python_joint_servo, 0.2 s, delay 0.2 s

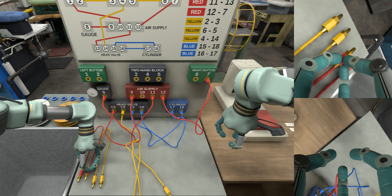R joints 82 57 -74 127 135 -134 8, 405 -291 1100, 5 -13 -99, -34 93 -14, 27, tips 0 -21 146, 19 10 146, -19 10 146. L joints 83 37 -118 86 144 -99 72, 377 249 916, -59 0 -81, -81 0 59, 6, tips 0 9 144, 11 -4 145, -12 -4 145. Torso joints 488. Base. Head 0 40. Camera 112 0 1533, 76 0 -65, 0 -100 0
right.servo_j([1.423, 0.989, -1.294, 2.215, 2.364, -2.340, 0.145])
right.gripper.move(0.027)
right.move_thumb(0.000, -0.021, 0.146)
right.move_index(0.019, 0.010, 0.146)
right.move_middle(-0.019, 0.010, 0.146)
left.servo_j([1.450, 0.641, -2.066, 1.502, 2.514, -1.724, 1.257])
left.gripper.move(0.006)
left.move_thumb(0.000, 0.009, 0.144)
left.move_index(0.011, -0.004, 0.145)
left.move_middle(-0.012, -0.004, 0.145)
torso.move(0.488)
base.move(0.000, 0.000, 0.000)
head.move(0.002, 0.703)

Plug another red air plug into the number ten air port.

right.move_index(0.019, 0.011, 0.146)
right.move_middle(-0.019, 0.010, 0.147)
left.servo_j([1.456, 0.644, -2.061, 1.511, 2.517, -1.730, 1.247])
left.gripper.move(0.000)
left.move_thumb(0.000, 0.005, 0.142)
left.move_index(0.000, 0.000, 0.140)
left.move_middle(-0.001, 0.000, 0.139)
